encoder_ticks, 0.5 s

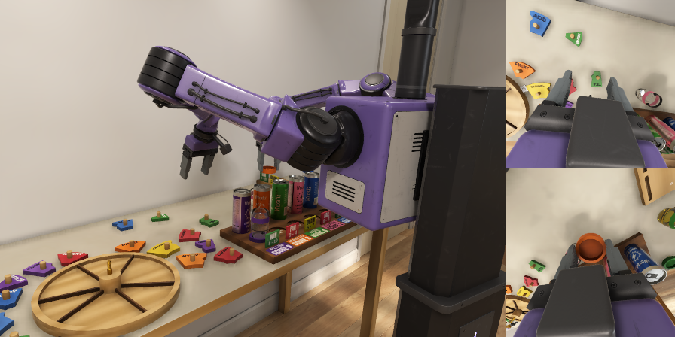R joints 110 0 55 59 -34 -83 81, 608 -4 151, 9 -1 -100, -15 -99 0, 54. L joints 134 56 41 111 67 73 -135, 547 301 176, 36 9 -93, 26 -97 0, 68. Torso joints 679. Base. Camera -474 677 466, 84 -48 -25, -49 -87 4
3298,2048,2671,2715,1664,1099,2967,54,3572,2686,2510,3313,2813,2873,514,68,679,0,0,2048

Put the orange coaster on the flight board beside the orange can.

3449,2093,2717,3035,1597,1183,3069,48,3573,2687,2510,3313,2813,2874,513,68,678,0,0,2048
